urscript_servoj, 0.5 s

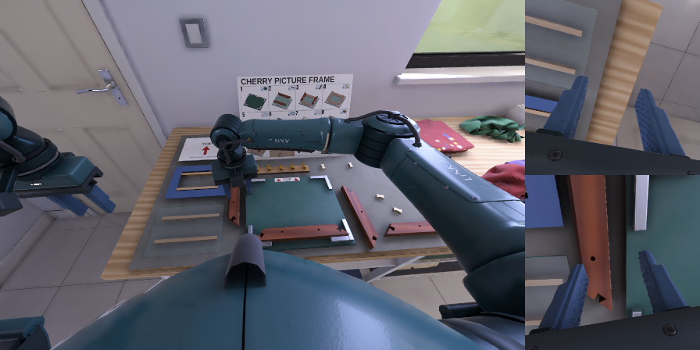R joints 82 7 -91 86 -98 88 69, 428 44 897, -1 -1 -100, 19 -98 1, 49. L joints 100 83 -91 129 -83 96 -132, 327 333 1004, 0 0 -100, -4 100 0, 46. Torso joints 394. Base. Head -4 48. Camera 108 -5 1321, 67 -5 -74, -7 -100 0
servoj([1.4246, 0.1158, -1.5964, 1.5050, -1.7092, 1.5311, 1.2039]) # right
rq_move(141) # right
servoj([1.7405, 1.4479, -1.5881, 2.2492, -1.4573, 1.6771, -2.2990]) # left
rq_move(148) # left
set_torso([0.394])
set_base([0.000, 0.000, 0.0000])
set_head([-0.0683, 0.8338])

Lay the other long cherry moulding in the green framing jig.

servoj([1.3897, 0.0336, -1.6075, 1.3624, -1.7414, 1.4992, 1.3295]) # right
servoj([1.7401, 1.4447, -1.5884, 2.2490, -1.4591, 1.6774, -2.2952]) # left
set_base([0.000, 0.000, 0.0001])
